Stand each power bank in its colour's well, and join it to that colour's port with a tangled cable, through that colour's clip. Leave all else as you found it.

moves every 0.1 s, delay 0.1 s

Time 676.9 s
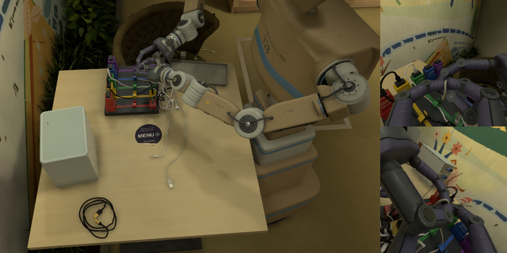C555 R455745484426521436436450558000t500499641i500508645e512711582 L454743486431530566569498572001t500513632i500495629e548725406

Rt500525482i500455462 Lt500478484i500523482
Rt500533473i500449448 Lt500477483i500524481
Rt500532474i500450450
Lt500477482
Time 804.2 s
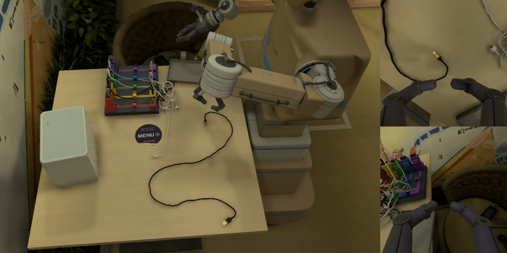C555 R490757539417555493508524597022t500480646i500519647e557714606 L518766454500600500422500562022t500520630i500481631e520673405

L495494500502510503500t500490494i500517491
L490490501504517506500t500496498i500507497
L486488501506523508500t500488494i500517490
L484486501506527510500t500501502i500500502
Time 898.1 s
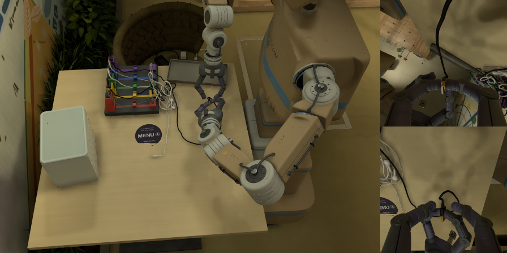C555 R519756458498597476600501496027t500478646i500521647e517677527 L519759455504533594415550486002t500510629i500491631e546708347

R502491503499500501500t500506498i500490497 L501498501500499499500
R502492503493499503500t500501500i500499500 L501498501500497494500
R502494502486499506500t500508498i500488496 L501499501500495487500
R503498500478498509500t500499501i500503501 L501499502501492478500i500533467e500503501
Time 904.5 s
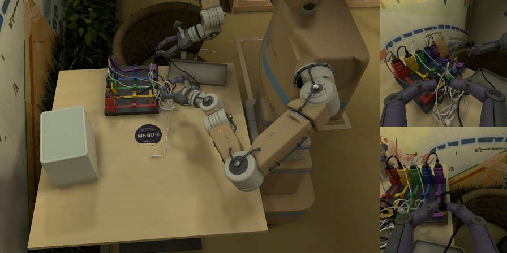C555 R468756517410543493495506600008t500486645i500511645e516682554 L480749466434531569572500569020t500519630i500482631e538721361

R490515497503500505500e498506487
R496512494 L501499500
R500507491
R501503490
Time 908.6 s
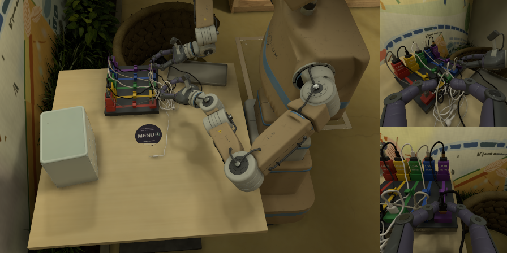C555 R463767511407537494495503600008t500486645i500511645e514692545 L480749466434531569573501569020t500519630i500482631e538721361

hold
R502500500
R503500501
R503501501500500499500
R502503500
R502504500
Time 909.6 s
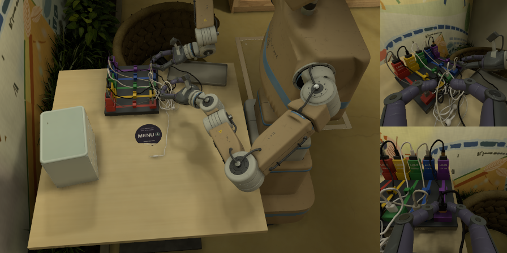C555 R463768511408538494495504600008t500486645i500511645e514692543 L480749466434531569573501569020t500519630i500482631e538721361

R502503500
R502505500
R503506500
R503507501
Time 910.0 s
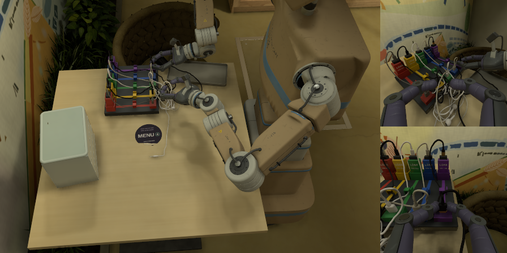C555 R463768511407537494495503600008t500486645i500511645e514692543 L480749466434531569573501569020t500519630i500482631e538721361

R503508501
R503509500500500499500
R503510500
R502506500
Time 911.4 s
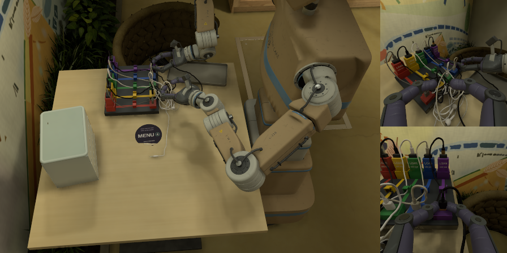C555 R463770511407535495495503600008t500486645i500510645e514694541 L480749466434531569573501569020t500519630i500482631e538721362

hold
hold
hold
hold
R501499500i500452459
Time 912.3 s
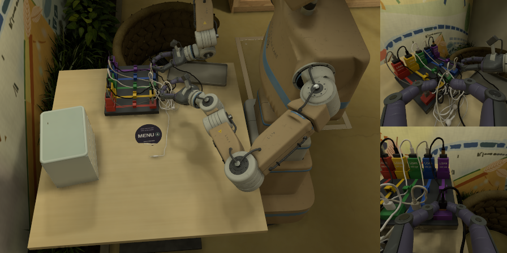C555 R463770511407536494495503600009t500486645i500511645e514694543 L480749466434531569573501569020t500519630i500482631e538721361

R501497500t500495501i500509501
R502494500t500496501i500507501
R502492500t500499500i500502500
R502491500
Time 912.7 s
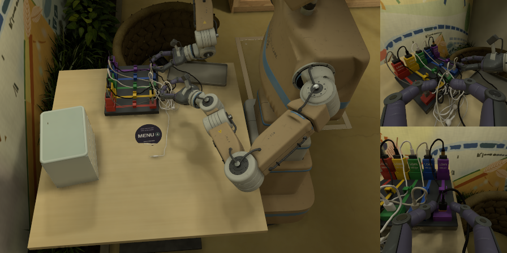C555 R463769511407536495495503600023t500480646i500519646e514694544 L480749466434531569573501569020t500519630i500482631e538721361

R502490500t500501500i500499500
R503491500
R503492500
hold
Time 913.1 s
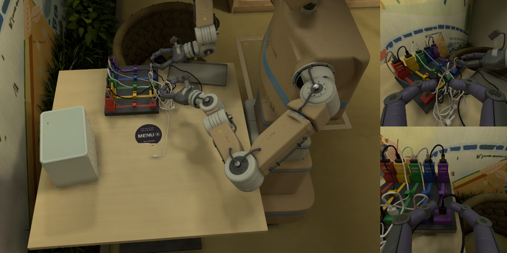C555 R463765511407536494495503600022t500480646i500519646e514693546 L480749466434531569573501569020t500519630i500482631e538721361

R502497500
hold
hold
R502499499t500505500i500495500
R503500499
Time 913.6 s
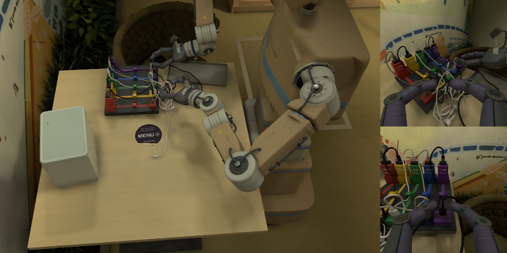C555 R463764512407536495495503600021t500481646i500519646e514693547 L480749466434531569573501569020t500519630i500482631e538721361

Rt500505500i500495500
R503499499t500505500i500495500
Rt500505500i500495500
Rt500505500i500495500
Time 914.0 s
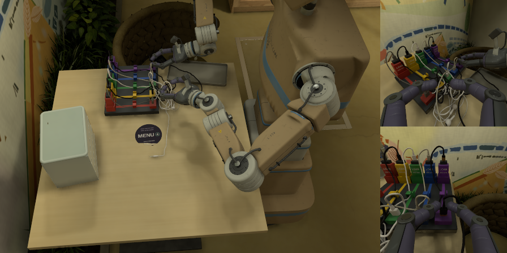C555 R463765511407536495495503600009t500488646i500513647e514694547 L480749466434531569573501569020t500519630i500482631e538721361

R502498500t500501499i500498499
Rt500509495i500486493
Rt500516492i500477488
Ri500479490
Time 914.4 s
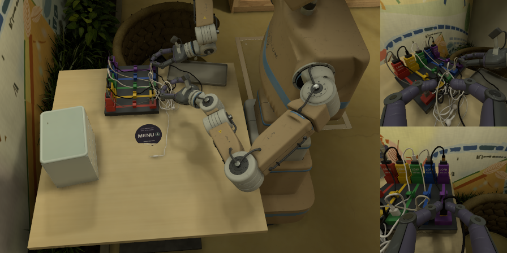C555 R463765511407536495495503600001t500491645i500509645e514694547 L480749466434531569573501569020t500519630i500482631e538721361

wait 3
R502499500t500513494
R502500500
R502501500t500514493i500478489
R502503500t500517491i500474485
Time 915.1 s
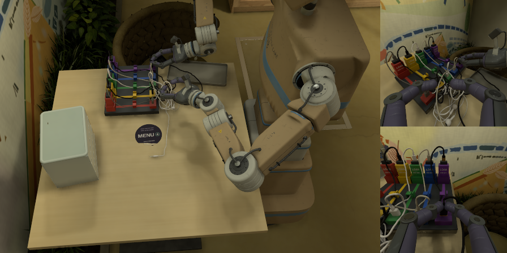C555 R463765511407535494495503600000t500493645i500508645e514694547 L480749466434531569573501569020t500519630i500482631e538721361

R503504500t500520489i500470482
R503505501t500522487i500467479
R502505501t500525485i500463475
R502505500t500527482i500460471
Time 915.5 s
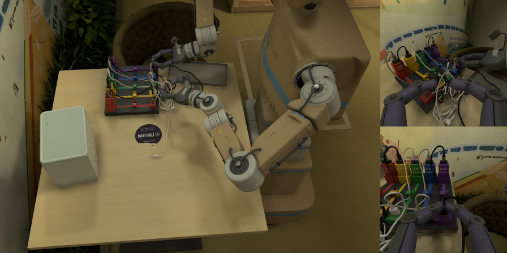C555 R463765511406535494495503600000t500493644i500508645e514694546 L480749466434531569573501569020t500519630i500482631e538721361

R503506501
R503507501
hold
hold
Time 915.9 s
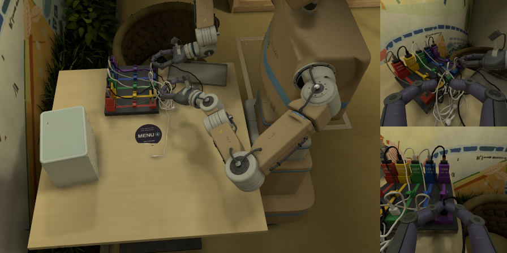C555 R463766511406534494495503600000t500494644i500508645e514694545 L480749466434531569573501569020t500519630i500482631e538721361

R503506501
R503504501
R503502501
R503501501
R503499501
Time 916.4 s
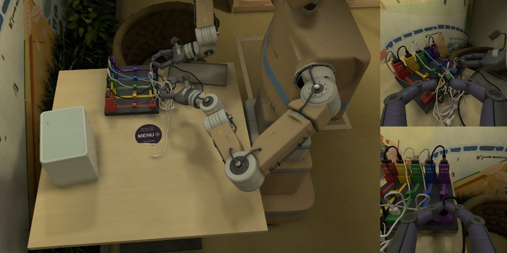C555 R463766511406535494495503600000t500494644i500508645e514694546 L480749466434531569573501569020t500519630i500482631e538721361

R503498501
hold
hold
R502498501
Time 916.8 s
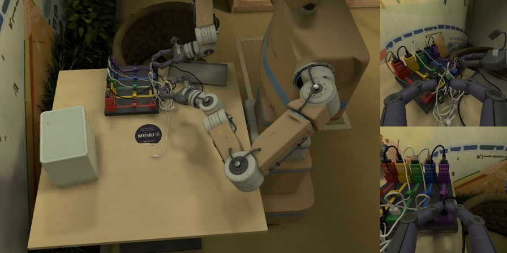C555 R463765511407536494495503600000t500494644i500508645e514694547 L479749466434531569573501569020t500519630i500482631e538721361

R502497501
hold
hold
Rt500523485i500464475
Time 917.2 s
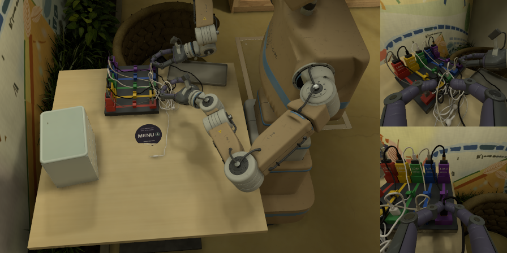C555 R463765511407536494495503600000t500494644i500508645e514694547 L480749466434531569573501569020t500519630i500482631e538721361

Rt500510494i500481489
Rt500493500i500503499
Rt500488502i500511502
Rt500487502i500513502
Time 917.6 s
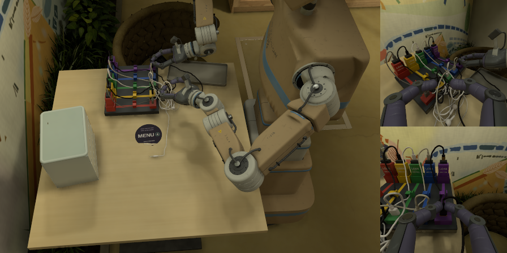C555 R463765511407536495495503600003t500490644i500509645e514694547 L480749466434531569573501569020t500519630i500482631e538721361

R503498500t500491502i500511502
Rt500497500i500504500
Rt500501500
R503498500i500499500
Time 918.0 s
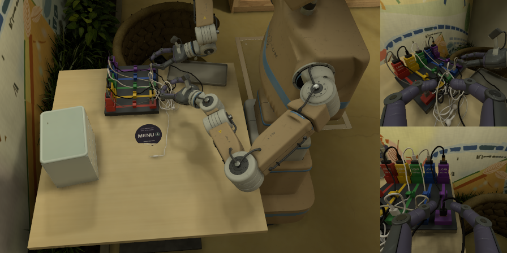C555 R463765511407536495495503600024t500479646i500520646e514694547 L480749466434531569573501569020t500519630i500482631e538721361

R505497500
R508495500
R512492500e502521525
R514488502498499498500e505515531
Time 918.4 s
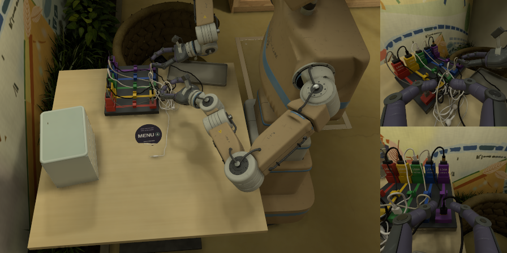C555 R465764511407536495495503600022t500481646i500519647e514697550 L480749466434531569573501569020t500519630i500482631e538721361

R514485504495498496500e504493527
R514484501492496493500e501458510
R512484501490496491500e500424491
R510486505491497490500e509417489
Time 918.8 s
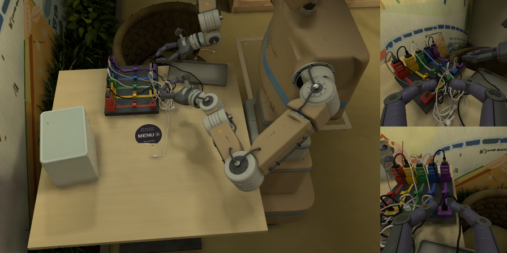C555 R470759512410542487492513599022t500481646i500519647e516694561 L480749466434531569573501569020t500519630i500482631e538721361

R509484507490497488500e517437514
R510481506487495486500e525468551
R510478504485493486500e530490567
R507482502488494489500e526502555
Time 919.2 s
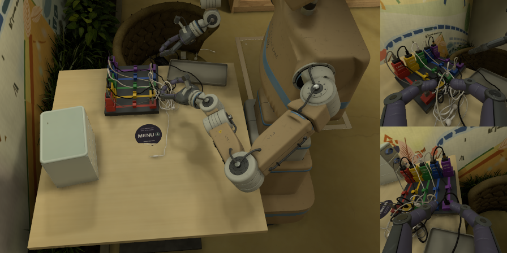C555 R474752514420554474491531594022t500481646i500519647e523669569 L480749466434531569573501569020t500519630i500482631e538721361

R504488501492496493500e517507534
R502494501496498497500
R501497500499499499500
R501499500
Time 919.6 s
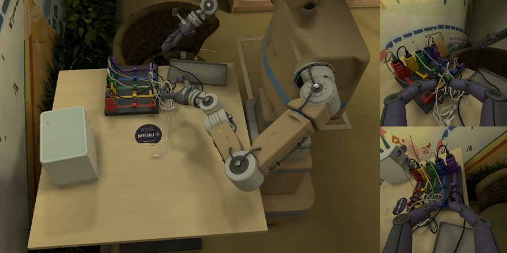C555 R476748514426557464489542590022t500481646i500519647e531670585 L480749466434531569573501569020t500519630i500482631e538721361

hold
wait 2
R500499500
R499500500
hold
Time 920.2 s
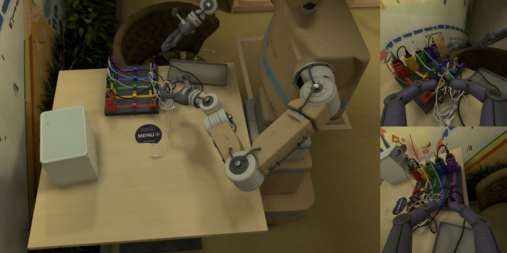C555 R476749514426558464489542590022t500481646i500519647e531670585 L480749466434531569573501569020t500519630i500482631e538721361

hold
L496500497499497501500t500498500i500502500
L491502493497493502500t500498499i500504498
L485504486494488502500t500493497i500511495
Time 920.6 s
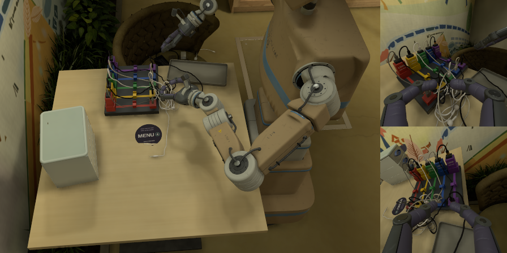C555 R475749515426558464489542590022t500481646i500519647e531670585 L478749465432531566570502571018t500518630i500483631e538721362

L480506480492483502500t500498499i500505498
L478508474491480501500t500494498i500509496
L478509468491479498500t500503502i500495503
L481509464491479495500i500494503e499509508
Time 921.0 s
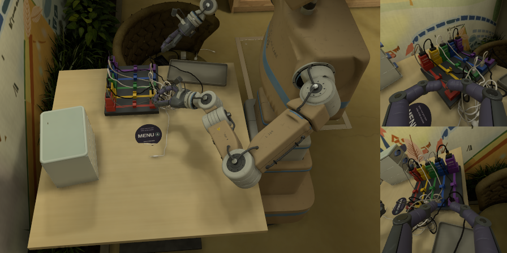C555 R475749515426558464489542590022t500481646i500519647e531670585 L468753455418537543550512586005t500513628i500491627e537724365

L483508460492478493500e507522511
L487509459494479490500e516537517
L491510457496480487500e522547526
L496512456498481485500e526551537
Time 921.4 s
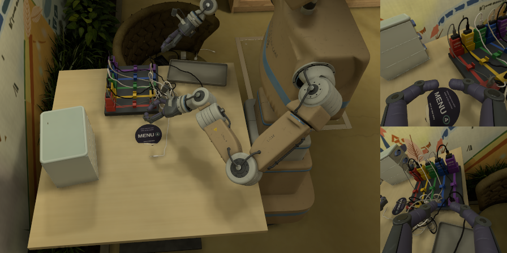C555 R475749515426558464489542590022t500481646i500519647e531670585 L461757440414548515527518595015t500517630i500485630e540733369

L500515456501482484500
L506519459504484482500
L510521462506487481500
L514523469507489481500
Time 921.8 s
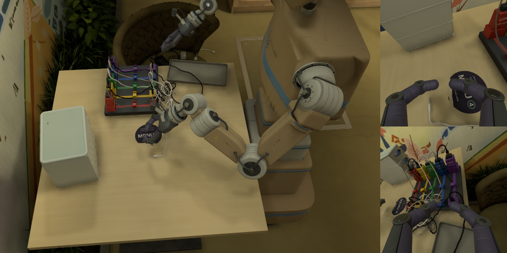C555 R475749515426558464489542590022t500481646i500519647e531670585 L460764421427568495506513599016t500517630i500484630e552752387

L516521477508491484500
L514517485507494488500
L510511491505497492500
L505504496502498496500
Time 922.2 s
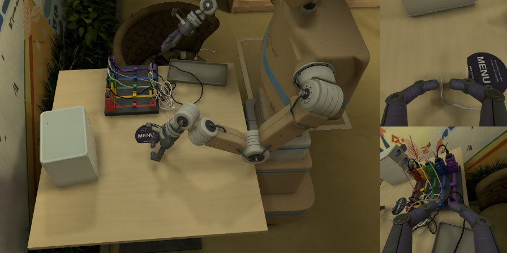C555 R475749515426558464489542590022t500481646i500519647e531670585 L467775409448585497495501600016t500517630i500484630e555756403

hold
L501498499
hold
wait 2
L500498499
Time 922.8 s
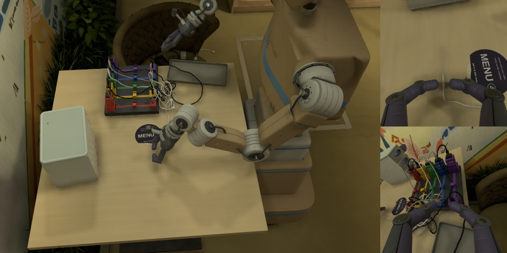C555 R475749515426558464489542590022t500481646i500519647e531670585 L468776409450587497494500600016t500517630i500484630e555756404

hold
hold
L501499499
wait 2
L504503500
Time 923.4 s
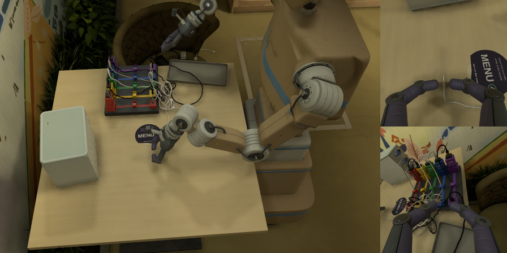C555 R475749515426558464489542590022t500481646i500519647e531670585 L467776408450587497494500600016t500517630i500484630e555756404

L506508500
L505510499
L503511499
L502508500500501500500
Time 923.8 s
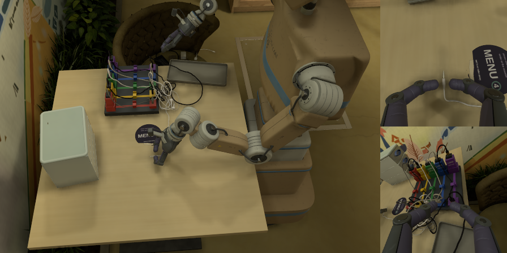C555 R475749515426558464489542590022t500481646i500519647e531670585 L469780408450587497494500600016t500517630i500484630e557757403

L501505500
hold
hold
Lt500494501i500504501
hold
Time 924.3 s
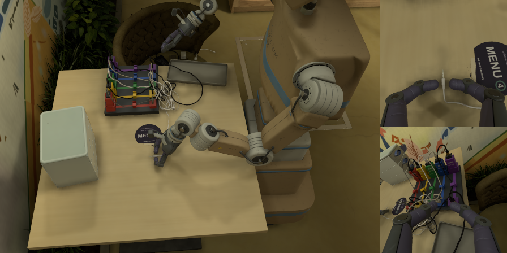C555 R475749515426558464489542590022t500481646i500519647e531670585 L469782408450587497494500600016t500517629i500484630e558758402

Li500505500
Lt500497500i500505500
Lt500497500i500505500
Lt500497500i500505500
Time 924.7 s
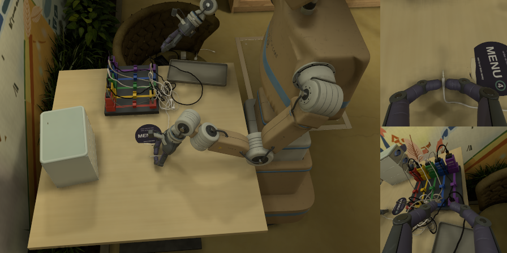C555 R475749515426558464489542590022t500481646i500519647e531670585 L469782408450587497494500600005t500511630i500489631e558758402

L501500499t500498498i500506496
Lt500489491i500519486
Lt500481484i500529474
Lt500479483i500530472
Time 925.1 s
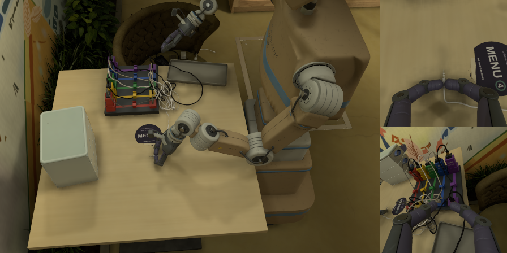C555 R475749515426558464489542590022t500481646i500519647e531670585 L469782408450587497494500600001t500509629i500492630e558758402

Lt500478482i500532471
hold
hold
hold
L502497500
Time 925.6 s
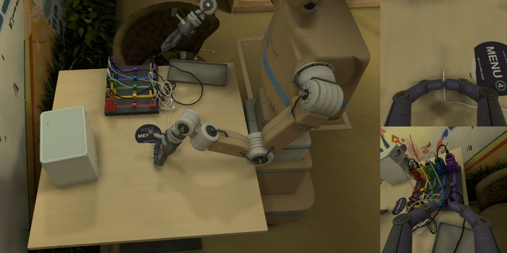C555 R475749515426558464489542590022t500481646i500519647e531670585 L469782408450587497494500600000t500509630i500492630e558758402

L503494500
L503491501t500479482i500531472
L503489501t500482485i500527478
L503490500t500485488i500523483
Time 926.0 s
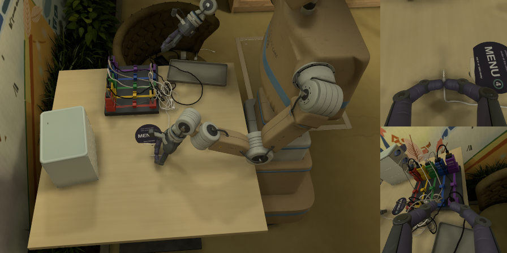C555 R475749515426558464489542590022t500481646i500519647e531670585 L470780409450587497494500600000t500509630i500492630e558758403

L503491500t500488491i500518487
Lt500489492i500517489
hold
hold
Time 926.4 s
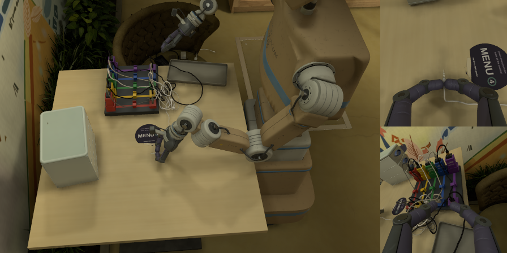C555 R475749515426558464489542590022t500481646i500519647e531670585 L471777409450587497494500600000t500509630i500492630e558758405

hold
Le500500496
Le502501492
hold
Le501500491
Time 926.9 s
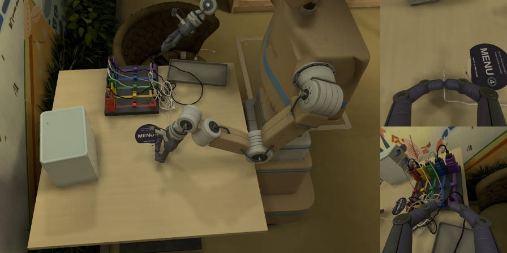C555 R475749515426558464489542590022t500481646i500519647e531670585 L470777409450587497494500600000t500509630i500492631e559758403

hold
Le498499491
L504498501500501500500
L509498503500503500500
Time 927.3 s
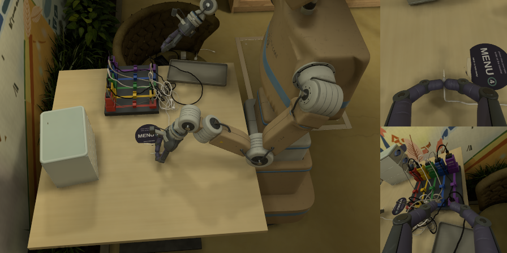C555 R475749515426558464489542590022t500481646i500519647e531670585 L470777409450587497495500600000t500509630i500492631e559758400

L517498506500507501500
L526497509500511501500e520509511
L532497510500514500500e523509516
L535498511500516499500t500488491i500518488e525508522
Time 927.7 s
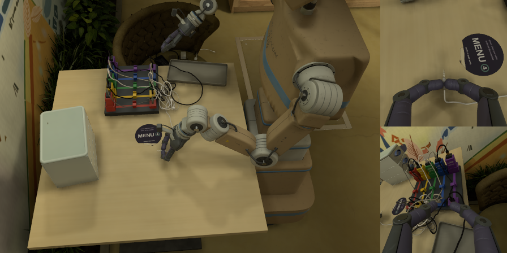C555 R475749515426558464489542590022t500481646i500519647e531670585 L477777411450586502505500600000t500509630i500492631e565761402

L534499513500516499500t500486489i500521484e523505521
L533499514500516500500t500483487i500524481e522504520
L529499516500515500500t500481485i500527478e519502520
L527501519500516499500t500480482i500529474e517500519
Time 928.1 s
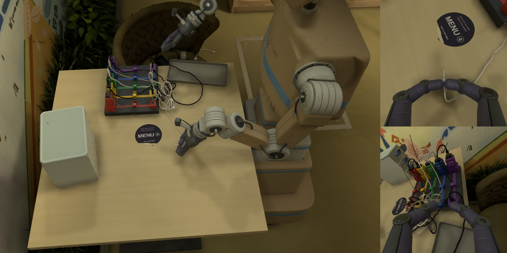C555 R475749515426558464489542590022t500481646i500519647e531670585 L492776417452586514529500596000t500509630i500492630e577764411

L525502521500516499500t500478480i500532470e515500511
L524502522500516499500e514501502
L523502522500516500500t500479482i500531473e513501501
L522503522501516500500t500482485i500527478e512501501
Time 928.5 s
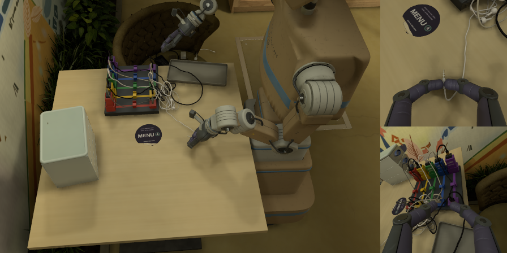C555 R475749515426558464489542590022t500481646i500519647e531670585 L502777425456587524548500588000t500509630i500492631e585764416

L521503521501515499500t500485488i500523483e510501501
L519503518500513500500t500488491i500518488e510500504
L514504513500510500500t500489492i500516489e509499505
L509505508e505499502
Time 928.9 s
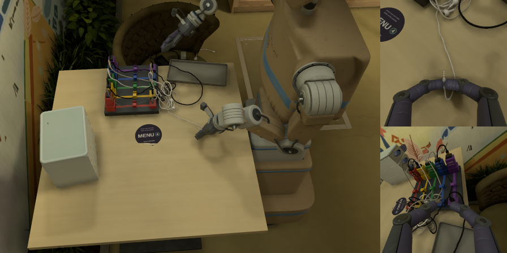C555 R475749515426558464489542590022t500481646i500519647e531670585 L513779435463587534569500573000t500509630i500492631e591765416

L505505504500502499500e502500499
L502504501e500501496
Le498501496
L501500499t500488492i500518488
